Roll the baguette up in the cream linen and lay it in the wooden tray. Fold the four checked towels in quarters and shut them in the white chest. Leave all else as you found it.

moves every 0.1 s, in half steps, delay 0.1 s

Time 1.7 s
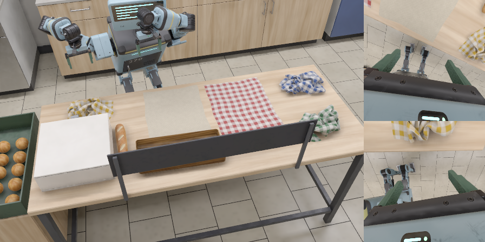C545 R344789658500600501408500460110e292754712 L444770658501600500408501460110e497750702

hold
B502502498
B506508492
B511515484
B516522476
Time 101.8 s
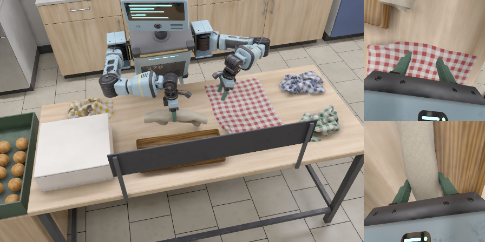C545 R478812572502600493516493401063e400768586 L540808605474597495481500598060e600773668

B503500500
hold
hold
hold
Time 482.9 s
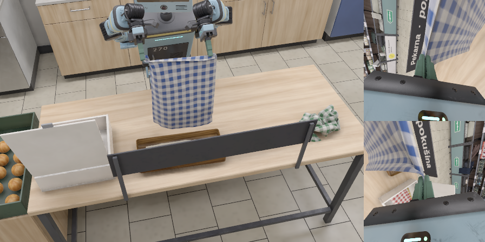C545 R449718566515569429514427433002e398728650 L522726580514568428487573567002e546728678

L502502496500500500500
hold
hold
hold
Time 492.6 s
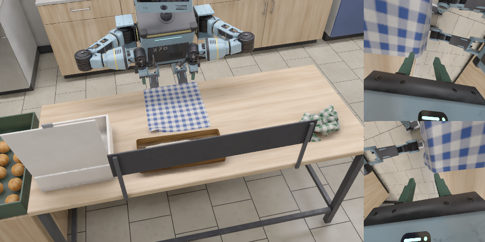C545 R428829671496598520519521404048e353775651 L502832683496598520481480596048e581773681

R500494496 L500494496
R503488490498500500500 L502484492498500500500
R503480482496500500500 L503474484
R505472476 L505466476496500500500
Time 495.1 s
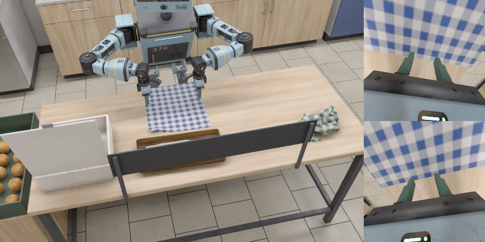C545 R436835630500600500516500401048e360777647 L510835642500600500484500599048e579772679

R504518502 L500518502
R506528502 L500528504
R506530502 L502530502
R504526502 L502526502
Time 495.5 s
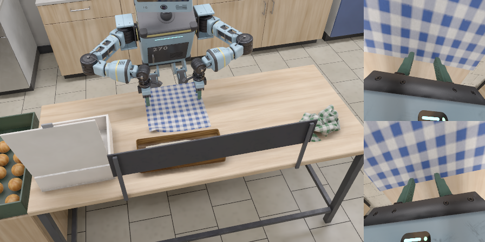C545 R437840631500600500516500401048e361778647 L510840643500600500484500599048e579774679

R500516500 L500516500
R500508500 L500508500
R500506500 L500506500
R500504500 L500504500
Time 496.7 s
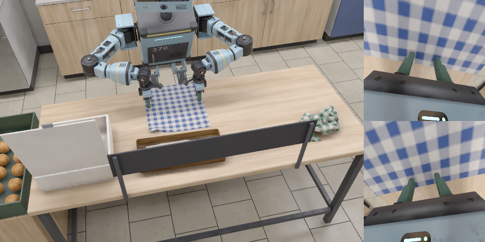C545 R437843631500600500516500401048e361781646 L510843643500600500484500599048e579777679

R498504498500500500490 L502506500500500500490
R498504498500500500490 L504506500500500500490
R496504498500500500490 L504506500500500500490
R496504500500500500490 L504506500502500500490
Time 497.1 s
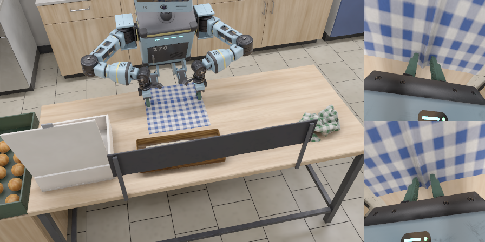C545 R437843631500600500516500401026e361781647 L511843643500600499484501599027e579777680

R498504500500500500490 L504506502502500500490
R498504500500500500491 L504506502500500498491
R498504500500500500492 L504506500500500498492
R496504500 L504506500500500500495
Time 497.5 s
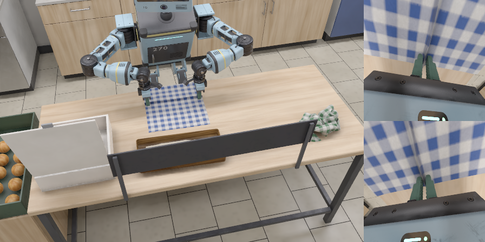C545 R436843631500600500516500401006e360781647 L511843643500600500485500599008e579777680

R498504498502500500495
hold
hold
hold
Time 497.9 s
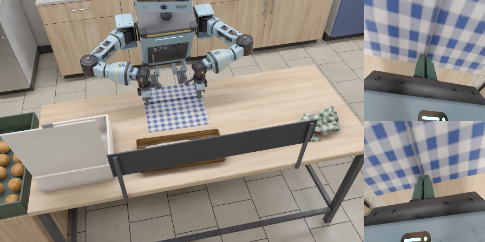C545 R436843631500600500516500401003e360781647 L511843643500600499485501599003e580777680

hold
hold
hold
hold
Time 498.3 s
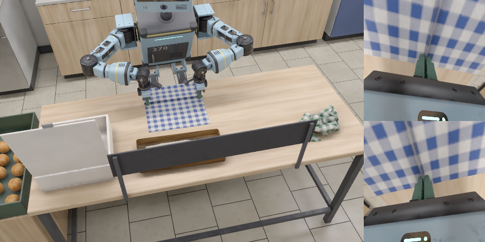C545 R436843631500600500516500401003e360781647 L511843643500600499485501599003e580777680

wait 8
R500498500 L502502500
R500492498 L502496500
R500484498 L502484500
R502474498500498500500 L500474500500498500500
R502468496 L500468500e500478500
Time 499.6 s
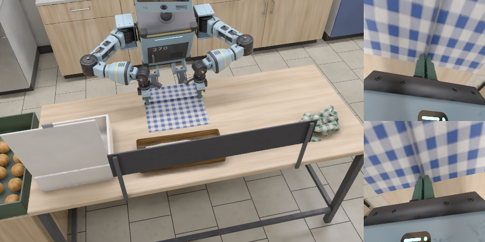C545 R436842631500600500516500401003e360780647 L511843643500600500485500599003e580776680

R502466496e502478498 L500468498e500476500
R502462494496500500500 L500462496498498498500
R502458492492498500500 L502456494494498498500
R503452490494498500500 L502450494494500500500
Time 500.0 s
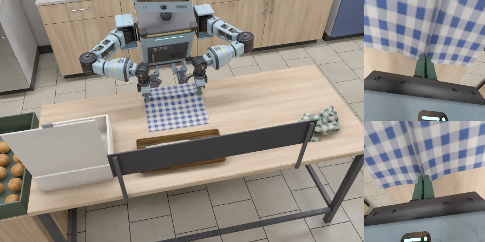C545 R437834630500600499517499401003e360776647 L512834642500600499483501599003e580771680

R503442486494498500500 L503442490492498500500
R505436484492498500500 L503438488492498498500
R505432482492498498500 L503434486492498498500
R503432480492498498500e504464500 L503432484494500498500e498460504
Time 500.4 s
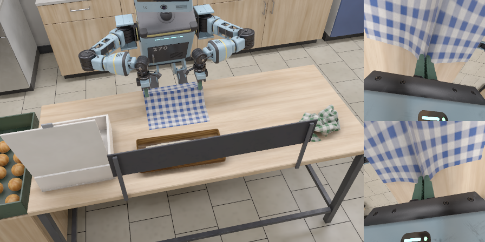C545 R437822627501600494518494402003e360771647 L512822640501600493482507598003e580766681

R505436480492500500500e504464500 L503434482494500500500e494460504
R505438478492500500500e508470500 L503438482492498500500
R505442476492498498500e506476500 L505442482492498498500
R505442474490498497500e508474500 L505442478492500498500
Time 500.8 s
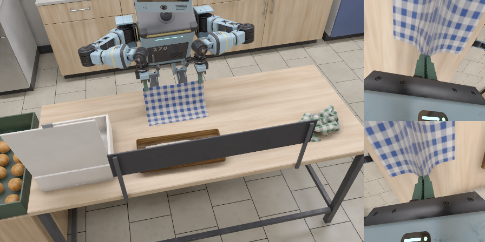C545 R438808623502599488519488402003e362764647 L513808637502599488481512597003e579758682

R506444470490500497500 L506444472490500497500
R508446466490500497500 L508446468488500497500
R510444462488500499500 L510444462488500497500
R510444458488500499500 L510446458488500497500
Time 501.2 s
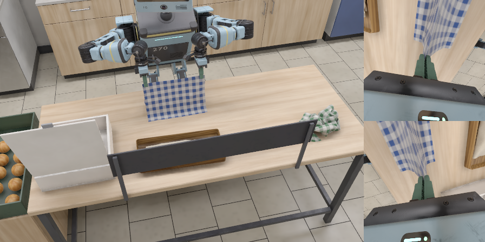C545 R440795616504598482519481404003e364759646 L514795631504598481481520596003e578752683

R510446455488500497500 L510446455488500499500
R508454454488500497500 L510452455490500499500
R508460456488500497500e516478499 L510460455490500497500
R508468454488500497500 L508470454488500497500
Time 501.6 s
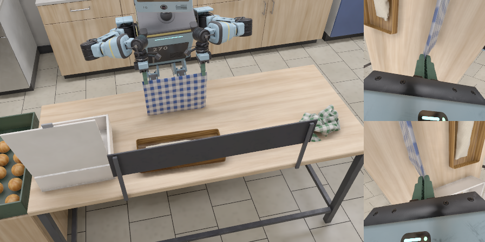C545 R442784607505596474519473406003e368754645 L516784622505596473482527594003e575748682

R508478456488500497500 L508480456488500497500
R508488458490500499500 L508488458492500498500e488492495
R508494458494500500500 L510492458494500498500
R508496456496500500500 L510496456
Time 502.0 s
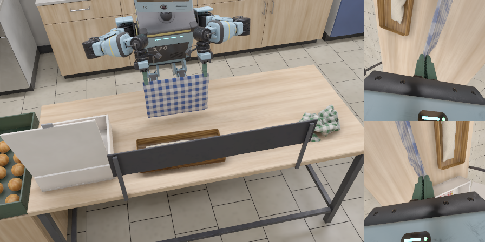C545 R444779597507594466518466408003e372752645 L518779612506594466482534592003e572746680

R508496454496500498500 L508498454496500500500
R509496452496500498500 L508498454496500500500
R509496452494500500500 L511496453496500500500
R508498454 L510496455496500500500
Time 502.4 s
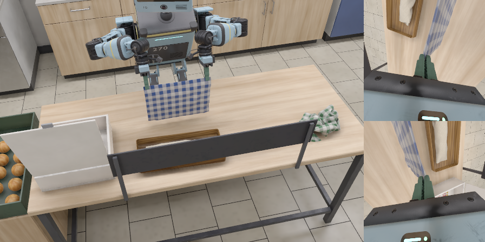C545 R446778588508593464518464409003e377752643 L520778602507593464482537591003e568747677

R508498454496502500500 L508498456496500500500
R508498458496502498500e524494495 L508498458496500498500
R506498462494500500500 L508498462496500498500e478496491
R504496468 L508496468496498500500
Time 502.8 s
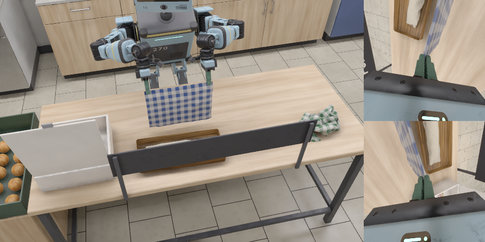C545 R448778578508592462517461409003e383752641 L522778592507592462483539591003e563748674

R503496474496500500500 L505496474494498500500
R503498480496500498500 L505500480
R503498486496500498500 L503500488496500500500
L500498494
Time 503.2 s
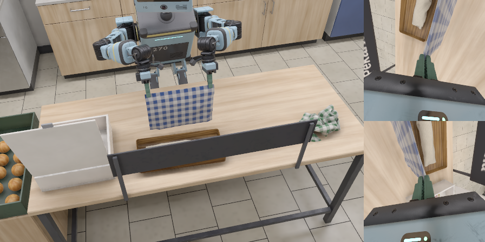C545 R449777573508591460518459410003e386751640 L523777587508591459482541589003e559747673

hold
R500500500
hold
hold
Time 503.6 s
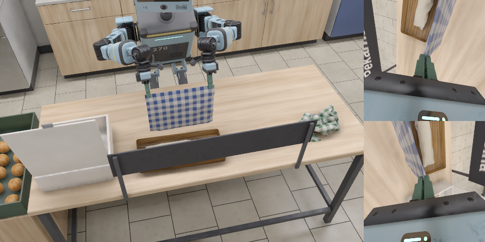C545 R449777571509591459517458411003e386751640 L523777586508591458482542589003e559747673

hold
hold
hold
hold
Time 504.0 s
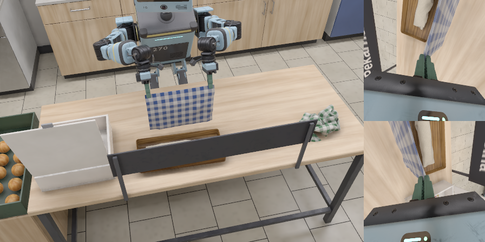C545 R449777571509591459517458411003e386751640 L523777586508591458482542589003e559747673

hold
hold
hold
hold
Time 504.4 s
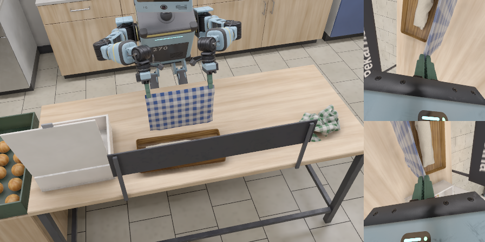C545 R449777571509591459517458411003e386751640 L523777586508591458482542589003e559747673

hold
hold
hold
hold
R500510498 L502512498
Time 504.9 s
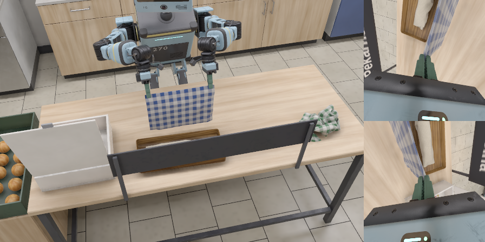C545 R449777571509591459517458411003e386751640 L523777586508591458482542589003e559747673

R500522494 L502524494
R500532492 L502532492
R500534494 L500532494
R498526502 L500526504
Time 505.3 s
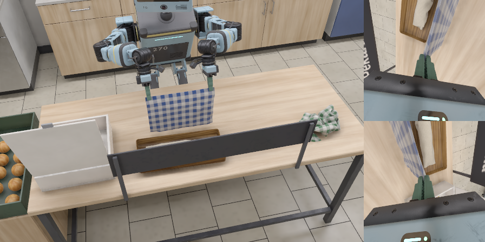C545 R449781570509591459517458411003e386754640 L524781585508591458482542589003e560750672

R497516512 L497516514
R495510524 L497510524
R494508532 L496508530
R492508536 L494510534e525498515
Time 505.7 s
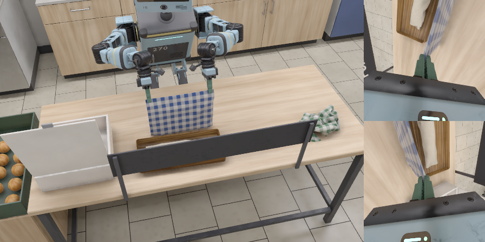C545 R449785572509591459517458411003e383756640 L523785587508591458482543589003e563752673

R492512538 L492512538e523494515
R492514536 L492514538502500498500
R494516536502500502500e480498507 L492516536
R494520538 L494518536502500500500
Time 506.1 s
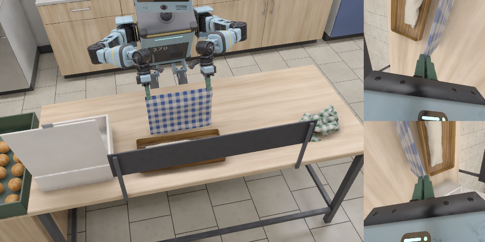C545 R447788581509590458517457411003e377757641 L521788595508591458482542589003e568751676

R492522540502500500500 L494522540
R492524540 L492524542502500500500
R492526542502500500500 L490526542
R492532544 L492530542504500500500
